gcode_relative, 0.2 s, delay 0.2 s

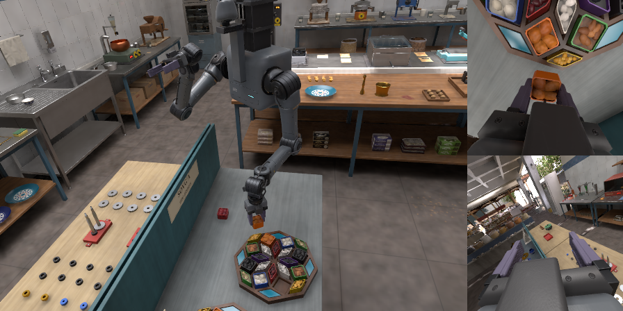R 502 -1 775, 95 30 -8, 27 -93 -26, 94. L 323 351 93, 0 -1 -100, 94 -33 0, 50. Base. Camera 954 1166 1143, -46 -70 -55, -80 59 -8

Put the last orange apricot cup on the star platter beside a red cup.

T2 G91 G1 X15.8 Y41.3 Z-0.4 A-0.1 B-0.1 C5.1 S45.4
